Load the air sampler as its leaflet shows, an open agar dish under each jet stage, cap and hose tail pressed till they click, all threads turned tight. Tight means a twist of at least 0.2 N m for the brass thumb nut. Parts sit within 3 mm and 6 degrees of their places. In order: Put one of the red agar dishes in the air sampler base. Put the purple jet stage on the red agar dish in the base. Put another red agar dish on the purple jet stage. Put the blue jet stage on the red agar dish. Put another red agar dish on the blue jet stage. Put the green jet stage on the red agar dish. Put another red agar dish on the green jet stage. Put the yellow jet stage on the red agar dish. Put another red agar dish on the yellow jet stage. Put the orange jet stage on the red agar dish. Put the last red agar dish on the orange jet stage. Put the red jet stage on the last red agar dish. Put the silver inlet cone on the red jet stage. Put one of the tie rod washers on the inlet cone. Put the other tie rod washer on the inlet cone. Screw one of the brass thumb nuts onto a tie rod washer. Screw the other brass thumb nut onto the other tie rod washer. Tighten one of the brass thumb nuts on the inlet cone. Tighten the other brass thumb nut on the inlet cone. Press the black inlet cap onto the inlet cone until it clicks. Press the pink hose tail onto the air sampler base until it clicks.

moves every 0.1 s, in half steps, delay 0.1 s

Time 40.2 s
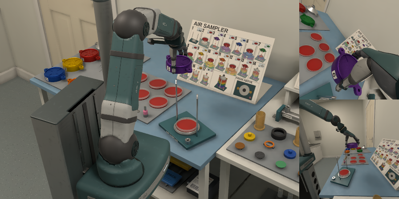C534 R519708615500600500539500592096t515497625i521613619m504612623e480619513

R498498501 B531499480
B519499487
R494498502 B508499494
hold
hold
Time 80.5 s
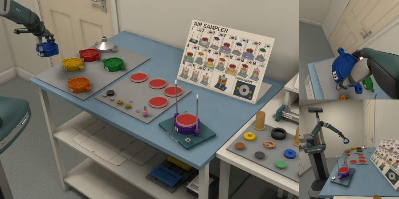C534 R353721701500600501516499599096t515499626i522614618m504614621e339627594

R491420478
R493444485
R498472492
hold
R500498500
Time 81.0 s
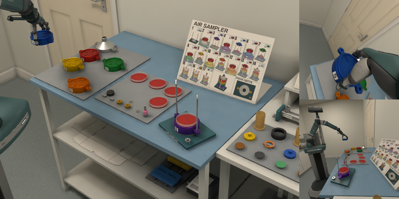C534 R352708697500600501516499599096t515499626i522614618m504614621e338622587

hold
hold
B504500499
B510500496
B518500493
B526500491
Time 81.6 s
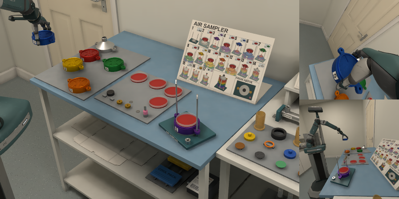C534 R357708696500600501517499599096t515499626i522614618m504614621e342622586

B534500489
B541500486
B547499483
Ri497477506m501482503 B553499481
B558499480
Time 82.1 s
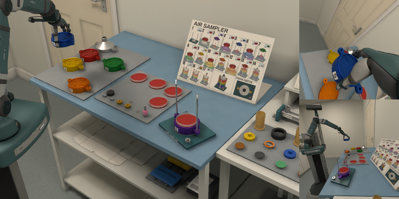C534 R386708687500600501522499597096t515499626i522614618m504614621e365622578

B562499480
B566499477
R502498499 B570499476
B572498474
B573498473
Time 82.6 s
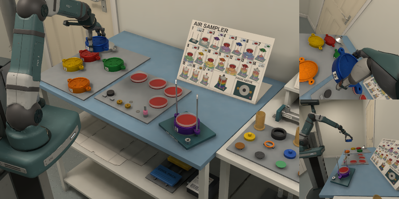C534 R431708669500600501531499595096t515499626i521614618m504614621e401622562

R499500498 B574498474
B574498475
B574498475
B572498475
B569498477
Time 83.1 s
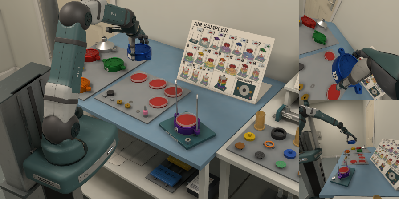C534 R479709645500600501540499592096t515499626i521614618m504614621e438622541

B566498477
Rt500536500m502482503 B562499480
B557499481
B552499482
R496498501 B546499483
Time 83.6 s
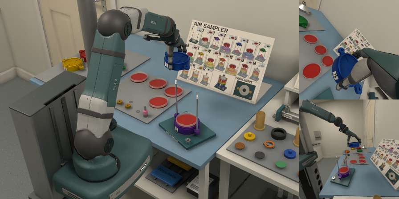C534 R516708621500600501547499588096t515498626i521614618m504614621e467622522

B539499487
B532499489
B525500492
B518500495
B510500497
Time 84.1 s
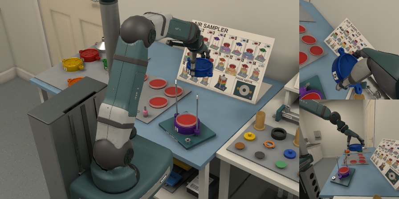C534 R533708609500600501550499587096t515498626i521614618m504614621e481622511

hold
hold
hold
R501498498
hold
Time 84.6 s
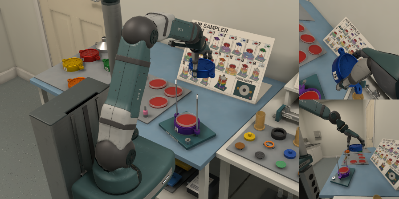C534 R534708609500600501550499587096t515498626i521614618m504614621e482622511

hold
hold
R488498483
R475498466
R458498446
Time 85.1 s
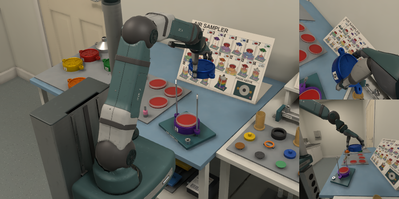C534 R532708605500600501550499587096t515498626i521614618m504614621e480620508

R448500432500498500500t499536500
R444500427498498501500
R447498428498498501500
R458498444498498501500
R470500463
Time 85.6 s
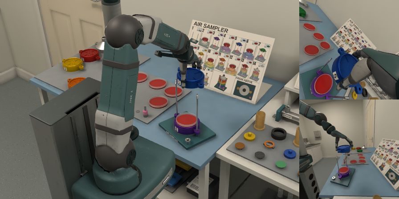C534 R519708588500600501548499588096t514498626i521614618m504614621e471614493

R484500482
hold
hold
hold
R500510500498496499500
R498520501497494497500
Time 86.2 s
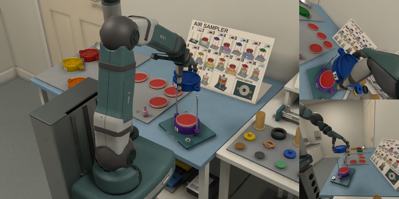C534 R517709586500600500548500588096t514498626i521614618m504614621e470613491

R498524501497494497500
R500520500499496498500
R499516498
R499514498
R499514498
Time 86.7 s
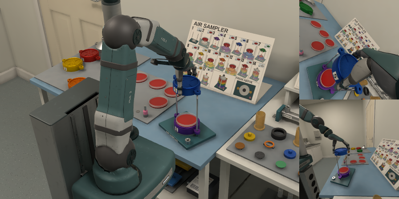C534 R517714586502600499545500590096t514498626i521614618m504614621e471614494

R500514500
R500514500
R500512500
hold
R499502498
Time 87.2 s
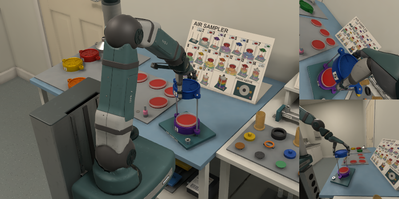C534 R516718586502600499545501589096t514498626i521614618m504614621e472614496

Rt501536500m502481503
hold
R500500500
R500508500
R500518500
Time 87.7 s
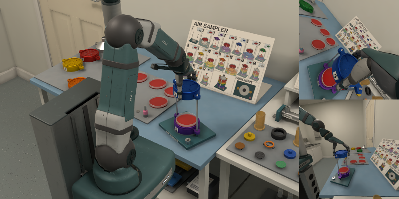C534 R516719586502600499545500589096t515498626i521614618m504614622e472615496

R500528500
R499534498
R499538498
R499538498
R500538500
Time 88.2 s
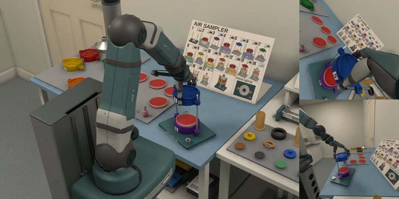C534 R516727586502600498545501589096t515498626i521614618m504614622e475617501

R500538500
R500538500
R499538498
R499538498
R500536500
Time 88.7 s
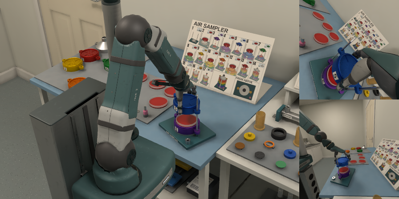C534 R516738586502600498545501589096t515498626i521614618m504614622e478620507

R500536500
R500536500
R499538498
R501538498
R501534498t502536500i497477506
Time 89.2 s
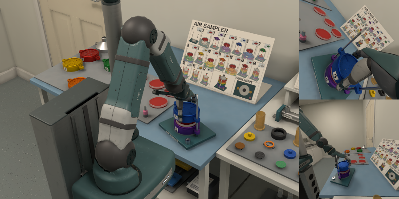C534 R516748586502600498545501589096t515498626i521614618m504614622e482624514

R500530500
R500524500
R500516500
R499508498
hold
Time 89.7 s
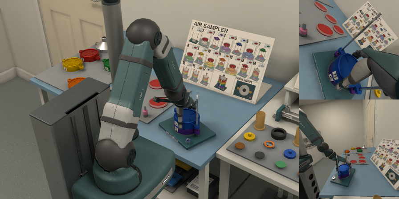C534 R517754586502600499545500589096t516498626i521614618m504613622e484627517

R499502498500500500500
hold
R500498500
hold
hold
Rt499536500i498477506
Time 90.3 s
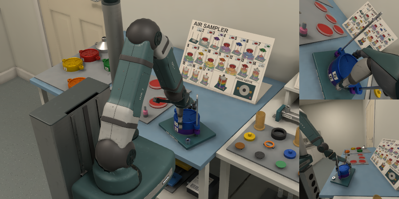C534 R517754586502600499545500590096t516498626i521614618m504613622e484627517

R500500500t499530500i498480505m502484502
Rt499513502i499492503m501493502
Rt500499500i500501500m500501500
Rt500498500i500503498m500503498
Rt501498499i500505496m500505496
Rt500488495i500511491m500509492
